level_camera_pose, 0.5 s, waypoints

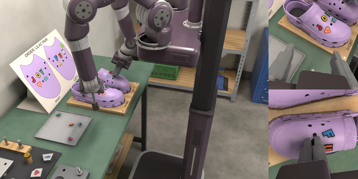R -109 789 1243, -39 92 9, -90 -40 16, 6. L -191 711 990, -10 70 70, 99 5 9, 70. Base. Camera 903, -1 58 81, 100 1 0
R473697561461592509410460516006 L452678498490570570599505509070 B500500500

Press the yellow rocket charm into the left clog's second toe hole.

R470699558481595523404477516008 L452678497489570570599506510070
